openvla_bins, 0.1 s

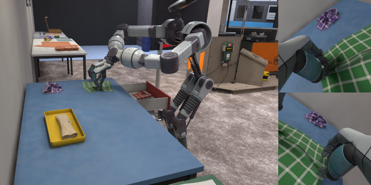R -364 -126 1978, -27 93 23, -88 -15 -45, 31, tips 21 32 154, 30 84 154, 6 84 155. L -295 -64 1783, -4 95 32, 92 -9 39, 0, tips 22 -51 152, 32 -66 154, 5 -65 153. Base. Camera 1433, 4 -94 -33

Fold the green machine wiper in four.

128 129 129 128 128 128 68 128 128 128 128 128 128 128 128 128 128 128 128 128 128 128 0 128 128 128 128 128 128 128 128 128 128 128 128
